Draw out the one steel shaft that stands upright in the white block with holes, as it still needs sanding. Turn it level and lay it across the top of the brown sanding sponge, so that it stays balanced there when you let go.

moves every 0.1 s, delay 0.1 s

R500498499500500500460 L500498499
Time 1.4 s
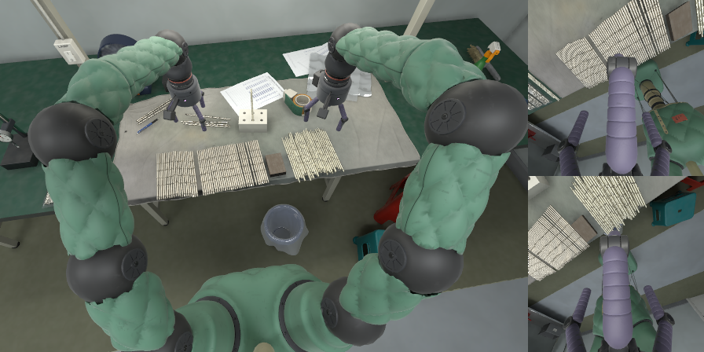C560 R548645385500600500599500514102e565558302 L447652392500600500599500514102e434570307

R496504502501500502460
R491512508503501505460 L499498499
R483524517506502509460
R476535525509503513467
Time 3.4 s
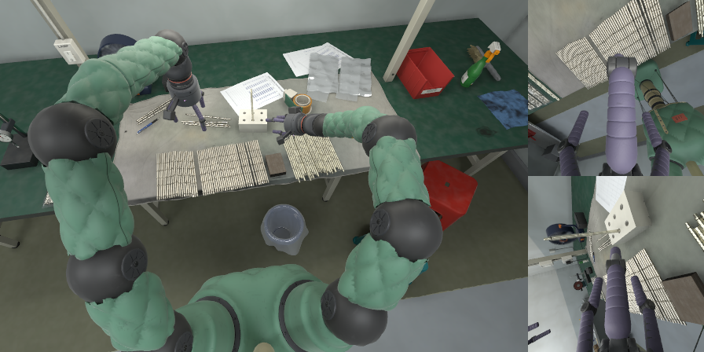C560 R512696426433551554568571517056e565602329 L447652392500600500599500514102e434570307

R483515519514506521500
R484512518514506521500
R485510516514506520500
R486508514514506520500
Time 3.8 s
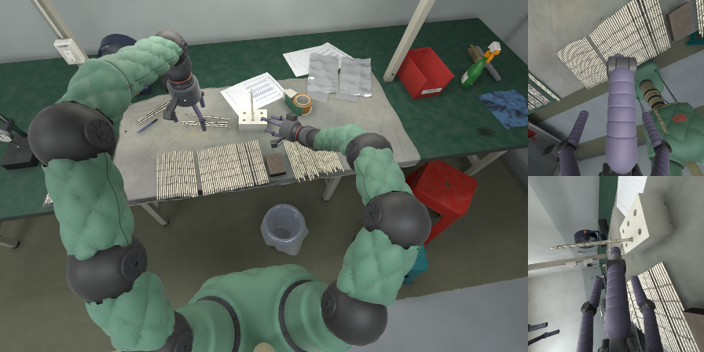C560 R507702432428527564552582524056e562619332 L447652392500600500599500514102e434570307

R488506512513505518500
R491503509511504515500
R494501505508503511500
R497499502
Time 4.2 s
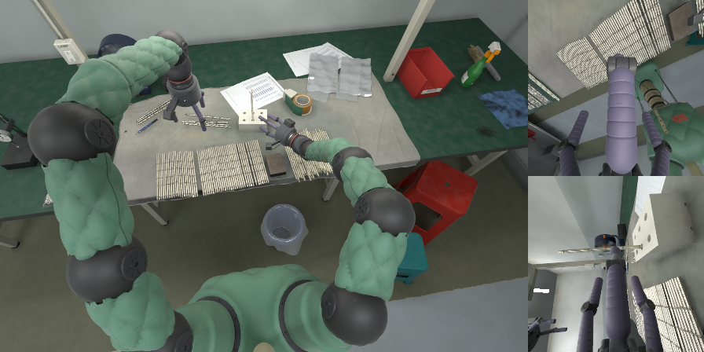C560 R503704436429505570538586533056e558635335 L447652392500600500599500514102e434570307

hold
hold
hold
hold
hold
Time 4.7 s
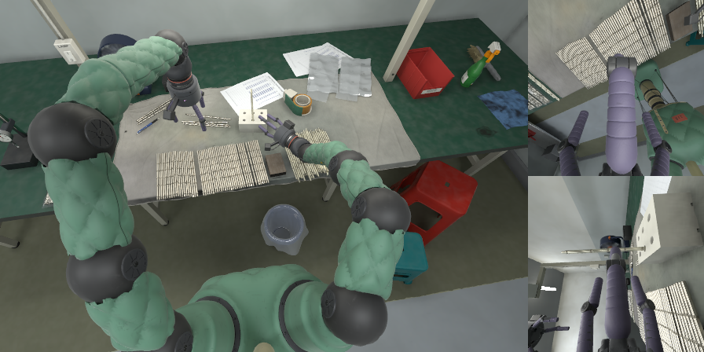C560 R503705437430500571535587535056e557640335 L447652392500600500599500514102e434570307

R500497498
R499496498
hold
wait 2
R496498503
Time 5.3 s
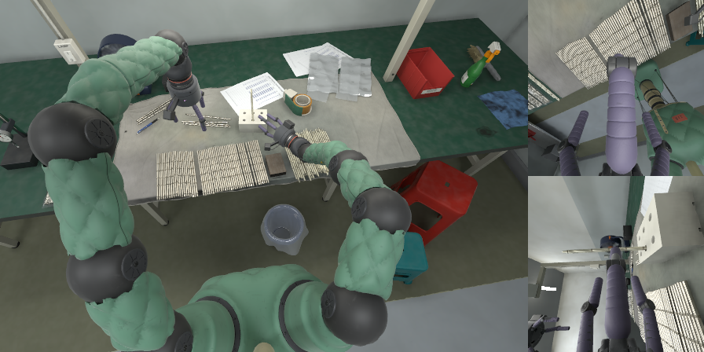C560 R503704437430500571535587535056e557639335 L447652392500600500599500514102e434570307

R491497509
R484497516
R478497522
R476497524
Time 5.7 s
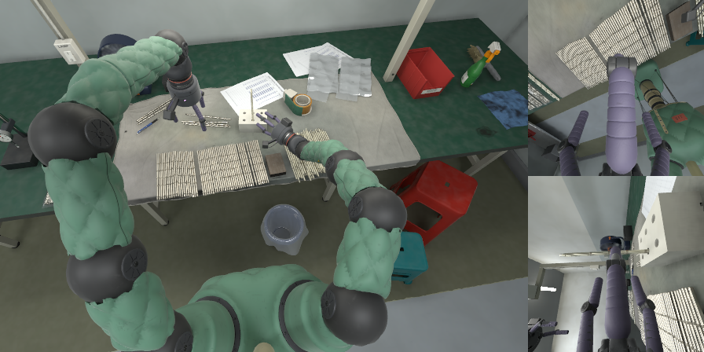C560 R499704440429500571535587535056e555640336 L447652392500600500599500514102e434570307

R475497524500500499500
R479497520
R483498515
R489498508
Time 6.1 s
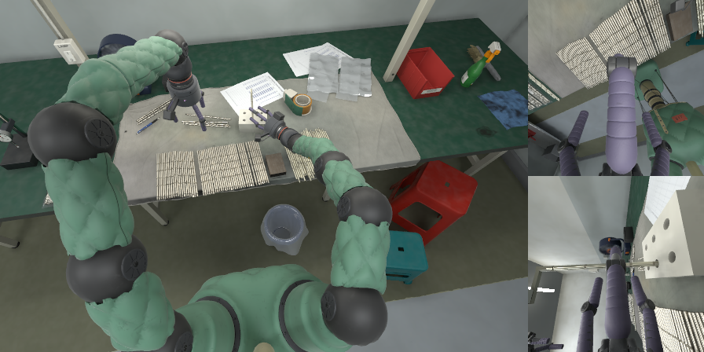C560 R492704448429500571536586535056e549646339 L447652391500600500599500514102e434570307

hold
R498498500
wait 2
R500498499500500500460
R500498499500500500460
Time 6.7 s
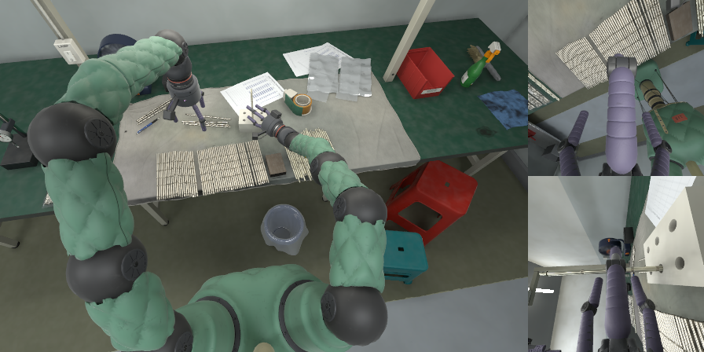C560 R490704450429500571536586535056e546648339 L447652391500600500599500514102e434570307

R500498499500500500460
hold
hold
R500498498500500500460
R500498498500500500470
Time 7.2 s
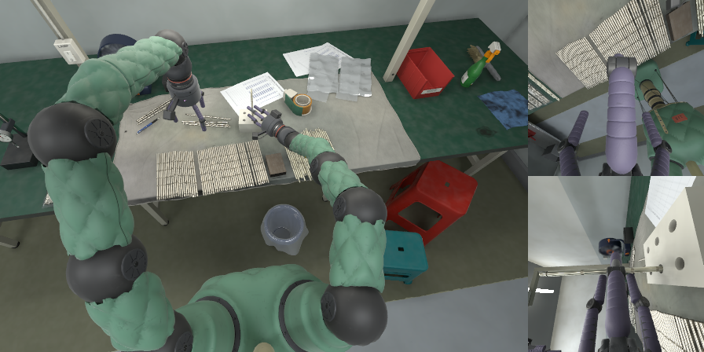C560 R490704450429501571536587535030e546648339 L447652391500600500599500514102e434570307

hold
hold
hold
hold
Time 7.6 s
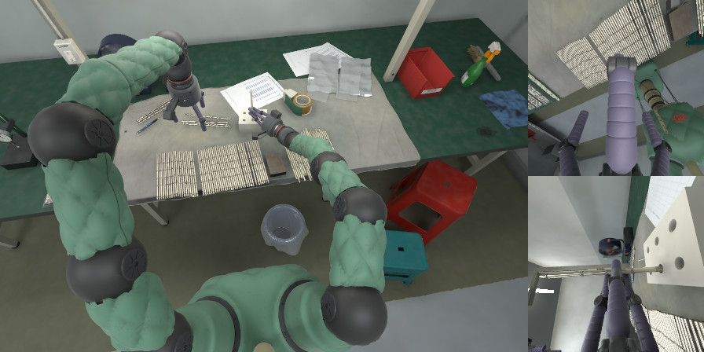C560 R490704450429501571536587535015e546648339 L447652391500600500599500514102e434570307

hold
R500496499
R500488499
R500477499
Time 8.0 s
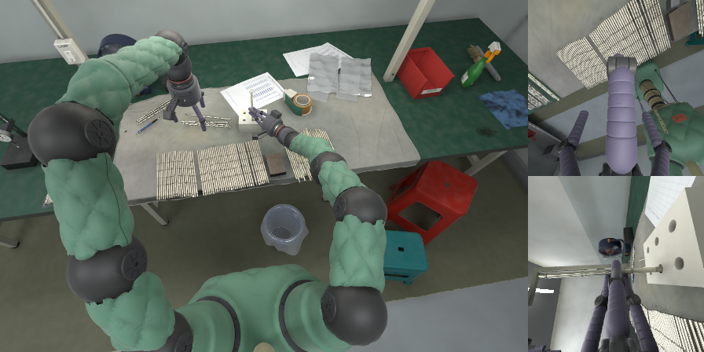C560 R490704450429501571536586535013e546648339 L447652391500600500599500514102e434570307

R500463499
R499456498
R500458498499498496500
R500466496498495491500
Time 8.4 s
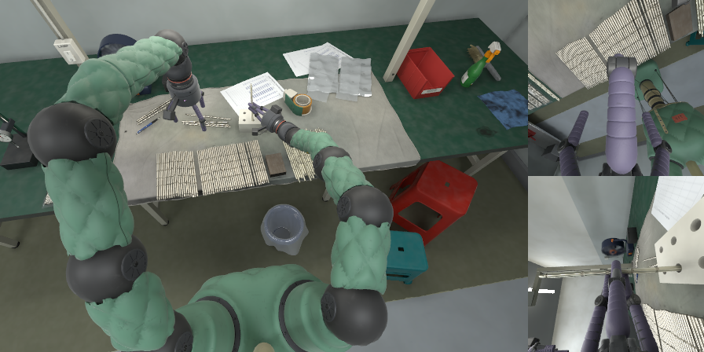C560 R490695450430501571536586535013e547639339 L447652391500600500599500514102e434570306

R502477493496492485500
R503484490495490481500
R505489486494489479500
R507493482494489478500
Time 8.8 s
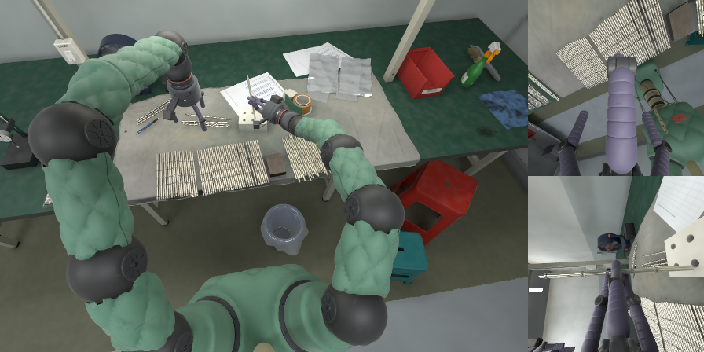C560 R491687448426513566545583535013e550627339 L447652391500600500599500514102e434570307

R510496478494489478500
R511498475494489478500
R513500472494489478500
R513502469493489478500
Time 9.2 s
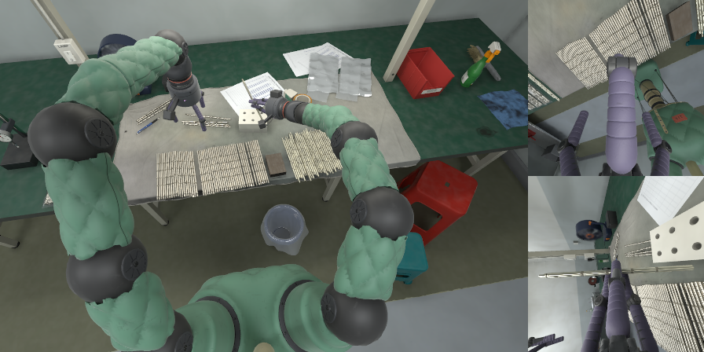C560 R493686442424535555559572535013e554614337 L447652391500600500599500514102e434570307

R514505467493489478500
R515507466493489478500
R516509464494489478500
R517511463494489477500
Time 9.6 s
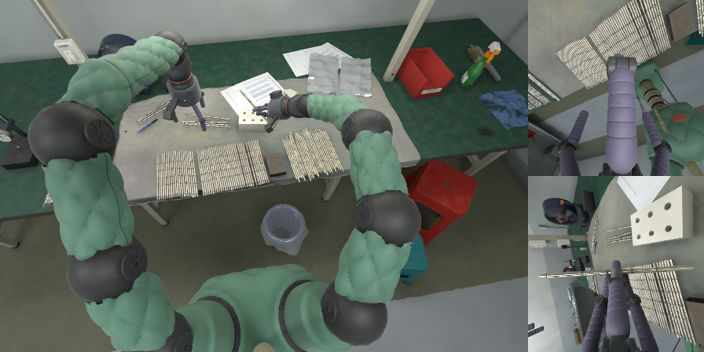C560 R497687433429557543571560538013e556603335 L447652391500600500599500514102e434570307

R517513463493489477500
R517515463493489477500
R517517463493489478500
R517519463493489478500
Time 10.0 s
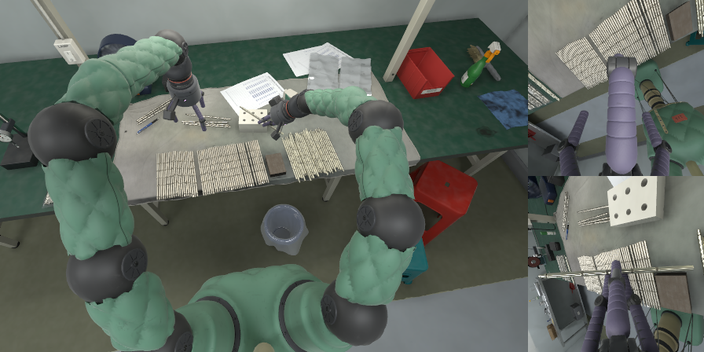C560 R503692421441575530579544543013e557595333 L447652392500600500599500514102e434570307

R517520464493489478500
R516522466493489477500
R515524468493489477500
R514526470494490477500
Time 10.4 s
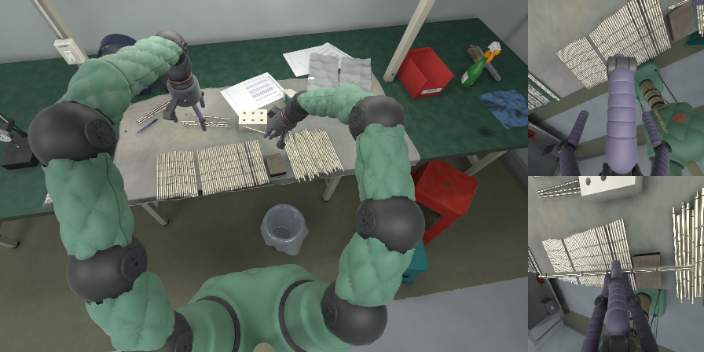C560 R508698410458589518582528551013e555591332 L447652392500600500599500514102e434570307

R514528472494490478500
R513529475494489478500
R511530479493489478500
R509531483494490479500
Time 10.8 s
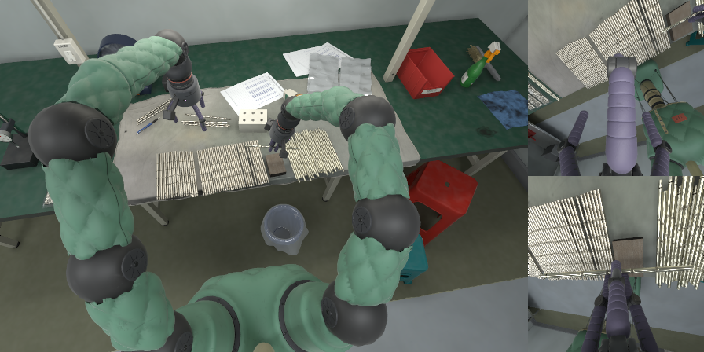C560 R512707401480598507580512559013e550592333 L447652392500600500599500514102e434570307

R506531488496493484500
R504529491498496490500
R502520494
R501510497
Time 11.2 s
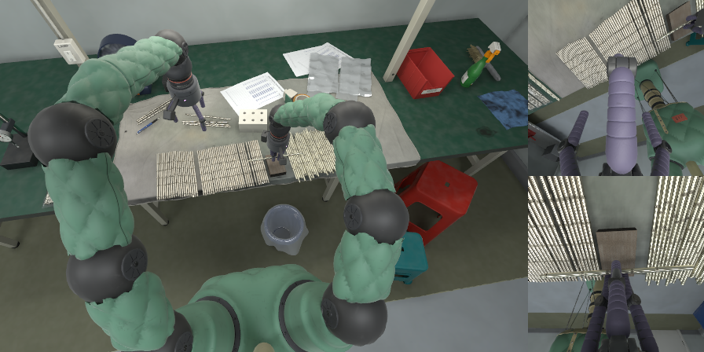C560 R515718397498600500576501565013e545599336 L447652392500600500599500514102e434570307

hold
hold
hold
hold
R500502500
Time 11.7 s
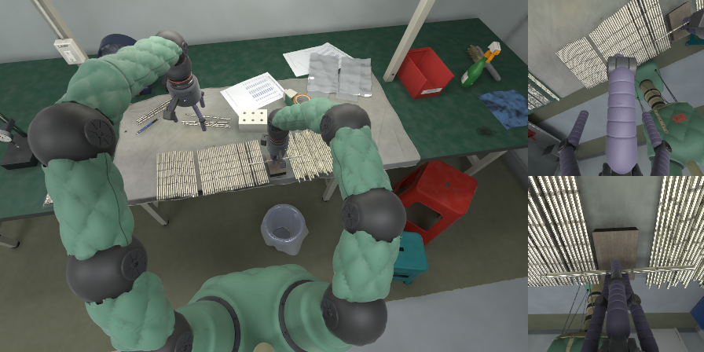C560 R515721397500600500575500566013e544601337 L447652392500600500599500514102e434570307

R501507500500499499500
R501510501
R501511501
R500510501500500499500
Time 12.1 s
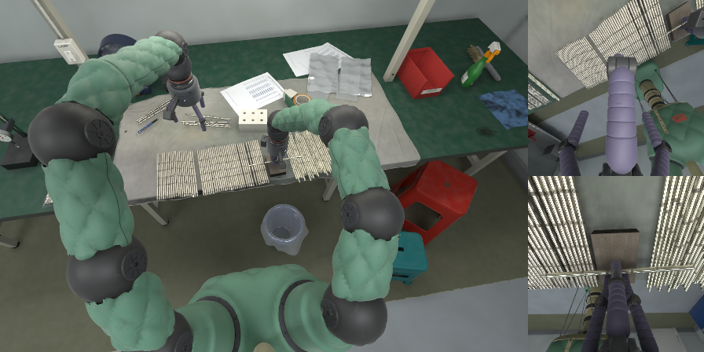C560 R515723397500600500575500566013e544603338 L447652392500600500599500514102e434570307

R500509500
R500509499
R500507499
R500504499
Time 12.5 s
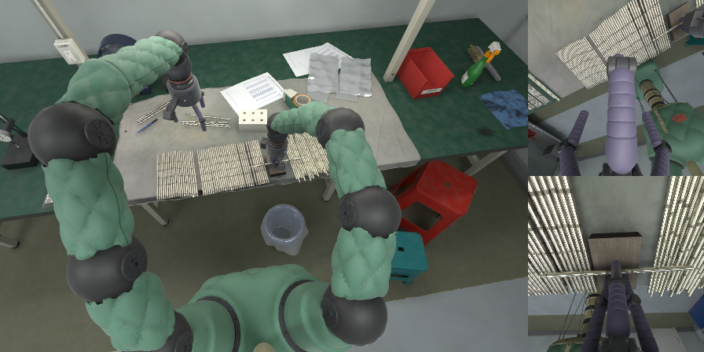C560 R515727397501600500575499566013e543606339 L447652391500600500599500514102e434570307

hold
hold
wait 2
R500498499
hold
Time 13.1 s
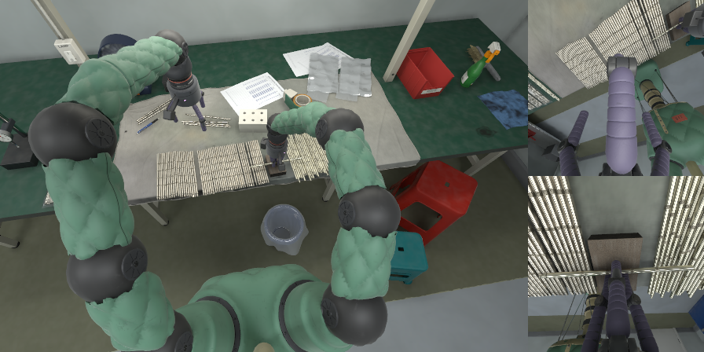C560 R515727398501600500575499566013e543607339 L447652392500600500599500514102e434570307

hold
hold
R500498499
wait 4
R500499499500500500523
hold
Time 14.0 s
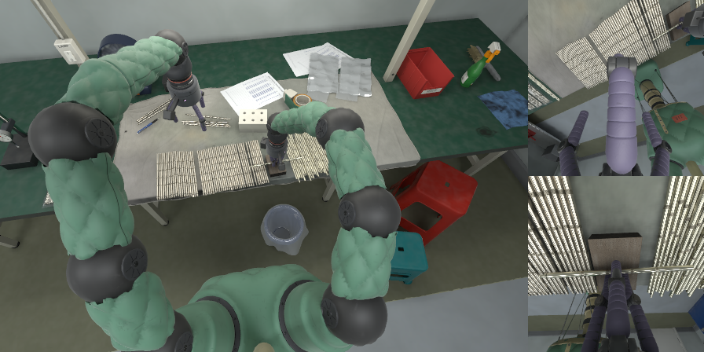C560 R515727397501600500575499566013e543606339 L447652392500600500599500514102e434570307

hold
hold
hold
hold
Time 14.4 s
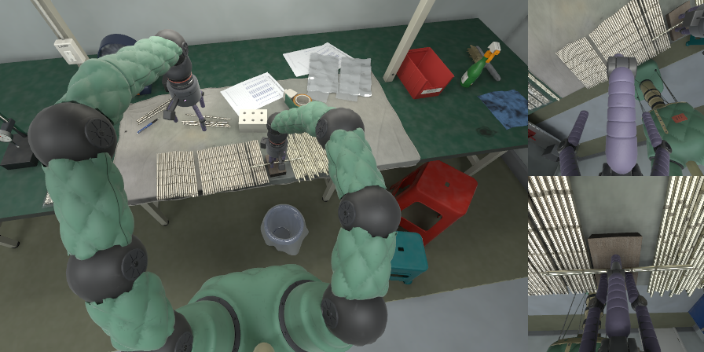C560 R515726398501600500575499566036e543606339 L447652392500600500599500514102e434570307

R500498499
R501495498
R501486498
R501474498
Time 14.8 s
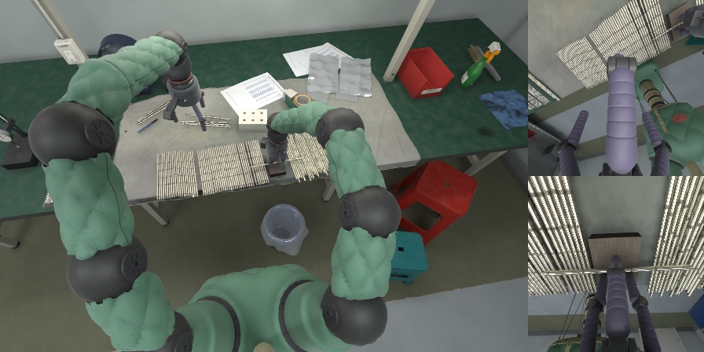C560 R515726397501600499575499566035e543606339 L447652392500600500599500514102e434570307

R500459498
R500448495
R500442494
R501442491
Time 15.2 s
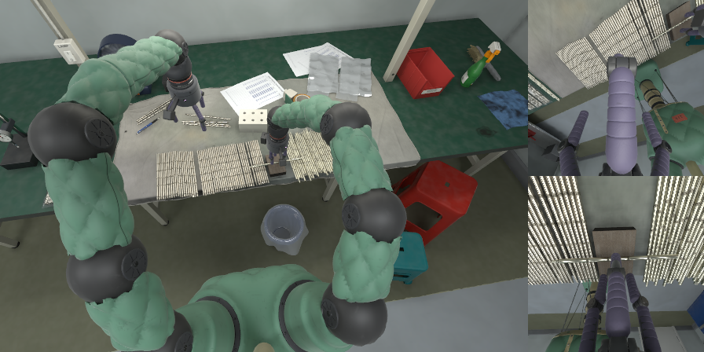C560 R515716397501600500575499566036e544598336 L447652391500600500599500514102e434570307

R502449491
R501458491
R501471493
R501483495
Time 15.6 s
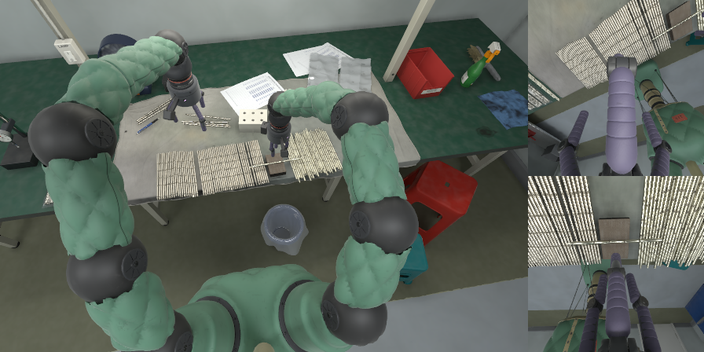C560 R516699395501600500575499566036e546587330 L447652392500600500599500514102e434570307

hold
hold
hold
hold
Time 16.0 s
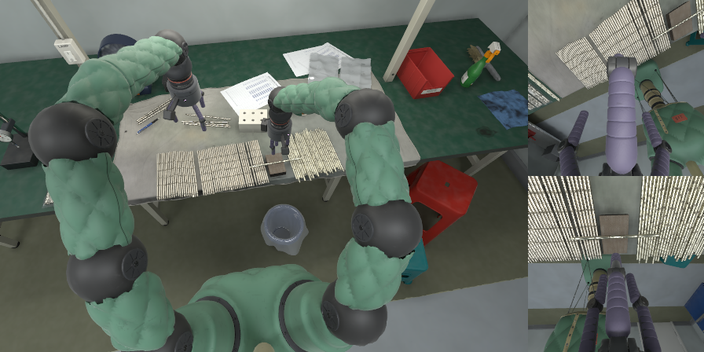C560 R516696394501600500575499566036e546584329 L447652392500600500599500514102e434570307

hold
hold
hold
hold
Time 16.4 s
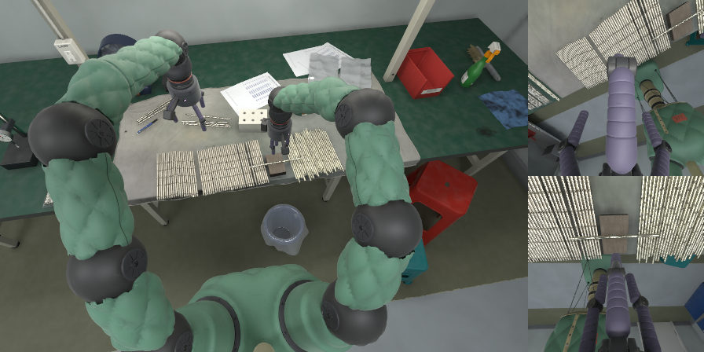C560 R516695394501600500575499566036e546584329 L447652392500600500599500514102e434570307

hold
hold
hold
hold
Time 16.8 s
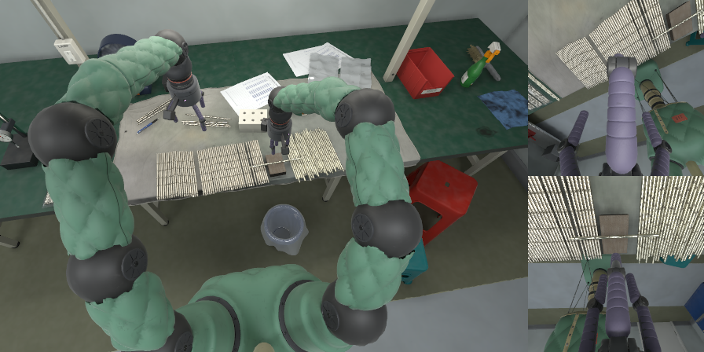C560 R516695394501600500575499566036e546584329 L447652392500600500599500514102e434570307

done
